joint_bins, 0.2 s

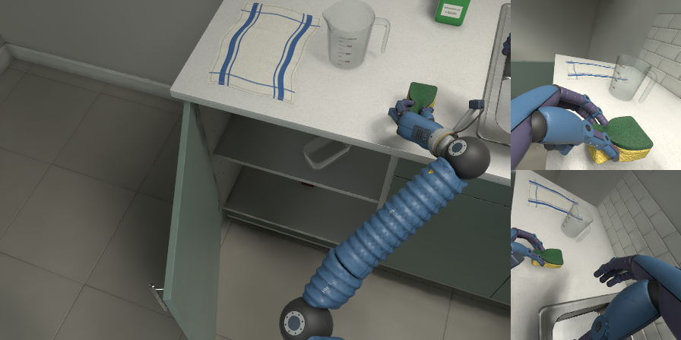R joints 137 42 -72 91 -98 101 -133, 773 -243 634, 0 0 -100, 100 0 0, 116, tips 15 -27 139, 23 111 142, 6 111 142, -11 111 137. L joints 101 15 -57 100 20 -97 127, 898 -101 454, 64 -55 -53, -66 -75 -1, 31, tips 15 -16 145, 24 -61 142, 6 -64 142, -9 -34 60. Torso joints 92. Camera 307 515 1449, 51 -17 -84, -41 -91 -6

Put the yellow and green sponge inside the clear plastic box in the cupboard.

128 128 128 128 128 128 128 255 128 128 128 128 128 128 128 128 128 128 128 128 124 147 138 136 149 148 106 41 128 130 128 128 127 128 128 127 128 128 128 130 128
